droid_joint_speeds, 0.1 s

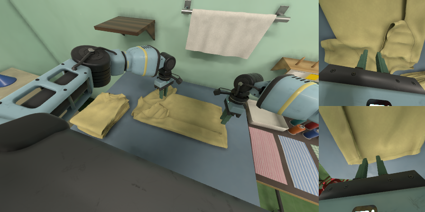R joints 112 26 -103 71 -78 85 -47, 554 -183 55, -23 0 -97, 97 1 -23, 25. L joints 114 16 -109 56 105 -79 -78, 613 162 52, -12 0 -99, -90 41 11, 25. Torso joints 422. Base. Head 20 52. Camera 176 26 524, 58 21 -78, 35 -94 0

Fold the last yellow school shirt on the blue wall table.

[0.18, 0.21, 0.00, 0.46, -0.30, -0.29, 0.28, 0.75, 0.31, 0.19, -0.21, 0.57, -0.01, 0.26, 0.33, 0.75, -0.004, 0.000, 0.000, 0.00, 0.00, 0.00]
